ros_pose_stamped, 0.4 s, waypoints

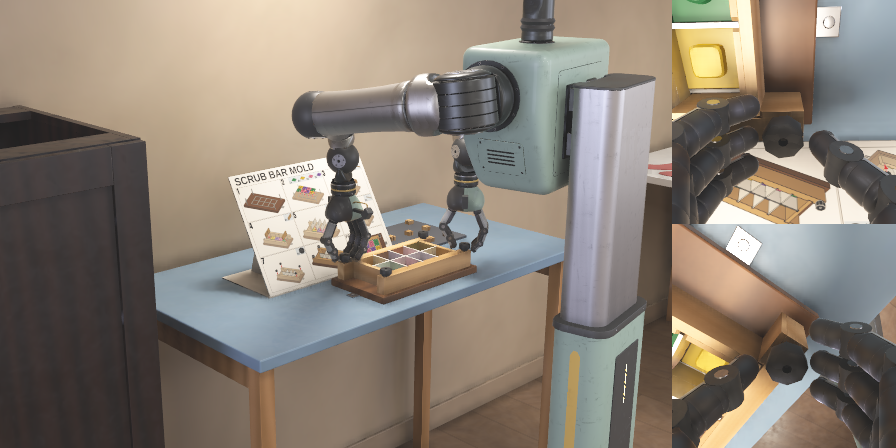R 349 -262 920, -1 1 -100, -88 -48 0, 34, tips 0 -26 145, 23 25 146, 0 25 146, -23 25 147. L 536 -17 921, -1 -1 -100, 27 96 -1, 33, tips 0 26 145, 23 -25 146, 0 -25 147, -23 -24 146. Base. Camera -780 1721 1638, 59 -76 -28, -79 -61 -1
right_pose: {position: {x: 0.3492, y: -0.2625, z: 0.9201}, orientation: {x: -0.861, y: 0.509, z: 0.005, w: 0.004}}
right_gripper: {position: 0.0341}
right_thumb: {thumb_x: 0.0000, thumb_y: -0.0264, thumb_z: 0.1447}
right_index: {index_x: 0.0230, index_y: 0.0252, index_z: 0.1463}
right_middle: {middle_x: 0.0000, middle_y: 0.0254, middle_z: 0.1465}
right_ring: {ring_x: -0.0230, ring_y: 0.0246, ring_z: 0.1466}
left_pose: {position: {x: 0.5364, y: -0.0168, z: 0.9208}, orientation: {x: -0.138, y: -0.990, z: 0.003, w: 0.003}}
left_gripper: {position: 0.0335}
left_thumb: {thumb_x: 0.0000, thumb_y: 0.0262, thumb_z: 0.1446}
left_index: {index_x: 0.0230, index_y: -0.0247, index_z: 0.1465}
left_middle: {middle_x: 0.0000, middle_y: -0.0250, middle_z: 0.1469}
left_ring: {ring_x: -0.0230, ring_y: -0.0243, ring_z: 0.1464}
base: {forward: 0.0000, left: 0.0000, turn_left: 0.000}

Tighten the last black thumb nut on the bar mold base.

right_pose: {position: {x: 0.3475, y: -0.2613, z: 0.9202}, orientation: {x: -0.996, y: 0.093, z: 0.005, w: 0.002}}
right_thumb: {thumb_x: 0.0000, thumb_y: -0.0258, thumb_z: 0.1445}
right_index: {index_x: 0.0230, index_y: 0.0253, index_z: 0.1462}
right_middle: {middle_x: 0.0000, middle_y: 0.0259, middle_z: 0.1462}
right_ring: {ring_x: -0.0230, ring_y: 0.0248, ring_z: 0.1466}
left_pose: {position: {x: 0.5344, y: -0.0164, z: 0.9204}, orientation: {x: 0.313, y: -0.950, z: 0.001, w: 0.004}}
left_thumb: {thumb_x: 0.0000, thumb_y: 0.0260, thumb_z: 0.1445}
left_index: {index_x: 0.0230, index_y: -0.0250, index_z: 0.1466}
left_middle: {middle_x: 0.0000, middle_y: -0.0253, middle_z: 0.1473}
left_ring: {ring_x: -0.0230, ring_y: -0.0244, ring_z: 0.1460}
